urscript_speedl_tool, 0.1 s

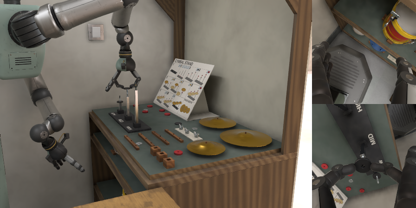R -142 269 1409, 0 100 0, -100 0 -5, 26, tips 0 -24 129, 23 89 140, 0 19 130, -23 92 138. L -398 604 1276, 37 83 42, 81 -6 -58, 126, tips 0 76 145, 23 -74 147, 0 -74 147, -23 -74 147. Base. Camera 1254, 0 24 97, 100 1 0

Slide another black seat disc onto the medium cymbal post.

speedl(in_tool([-0.009, -0.002, 0.012, 0.00, 0.00, 0.00]), a=5) # right
rq_move(232) # right
set_thumb([0.000, 0.000, 0.000]) # right
set_index([0.000, 0.000, 0.000]) # right
set_middle([0.000, 0.000, 0.000]) # right
set_ring([0.000, 0.000, 0.000]) # right
speedl(in_tool([0.000, 0.000, 0.000, 0.00, 0.00, 0.00]), a=5) # left
rq_move(0) # left
set_thumb([0.000, 0.000, 0.000]) # left
set_index([0.000, 0.000, 0.000]) # left
set_middle([0.000, 0.000, 0.000]) # left
set_ring([0.000, 0.000, 0.000]) # left
set_base([0.000, 0.000, 0.00])
